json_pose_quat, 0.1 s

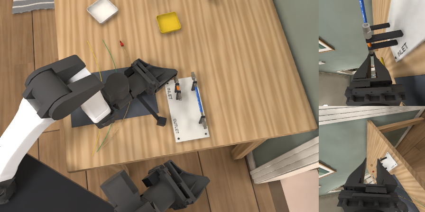R 310 -122 171, 86 -26 -43, -32 38 -87, 30. L 568 88 63, 95 -31 -9, -7 9 -99, 8. Camera 201 -80 912, 29 17 -94, 49 -87 -1
{"right": {"position": [0.310, -0.122, 0.171], "rotation": [0.375, -0.406, 0.742, -0.378], "gripper": 0.030}, "left": {"position": [0.568, 0.088, 0.063], "rotation": [0.412, -0.415, 0.611, -0.533], "gripper": 0.008}}

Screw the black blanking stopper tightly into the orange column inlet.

{"right": {"rotation": [0.375, -0.406, 0.742, -0.379]}, "left": {"position": [0.568, 0.089, 0.062], "rotation": [0.412, -0.413, 0.611, -0.535], "gripper": 0.023}}
